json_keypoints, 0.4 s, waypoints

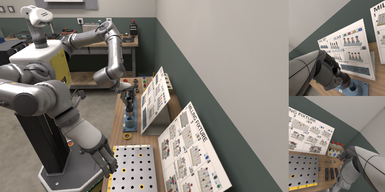R 413 -618 294, 0 0 -100, 81 -59 0, 104, tips 9 -10 133, 25 112 135, 7 113 135, -11 113 131. L 513 -181 195, 8 6 -100, -75 -65 -10, 22, tips 16 -32 134, 25 -70 135, 6 -72 136, -11 -65 132. Base. Camera 524 -953 735, 8 83 -55, 100 -10 0
{"right": {"points": [413.3, -618.3, 413.7, 363.1, -581.7, 293.8, 463.0, -654.7, 293.6], "thumb": [8.8, -10.0, 133.1], "index": [24.9, 112.3, 134.9], "middle": [6.5, 112.7, 135.3], "ring": [-11.4, 113.1, 131.3]}, "left": {"points": [503.8, -187.8, 314.2, 497.0, -194.4, 192.7, 528.8, -166.8, 196.8], "thumb": [15.6, -32.2, 133.9], "index": [25.0, -70.1, 135.2], "middle": [5.9, -71.6, 136.0], "ring": [-11.0, -64.9, 131.7]}, "base": [0.0, 0.0, 0.000]}

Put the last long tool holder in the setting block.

{"right": {"points": [412.7, -618.1, 414.2, 362.6, -581.5, 294.3, 462.5, -654.5, 294.1]}, "left": {"points": [501.8, -186.5, 306.1, 500.5, -187.4, 185.3, 521.7, -169.4, 188.2], "thumb": [16.6, -66.3, 119.8], "index": [22.1, -50.2, 128.1], "middle": [6.3, -56.6, 130.5]}, "base": [0.1, 0.1, 0.000]}
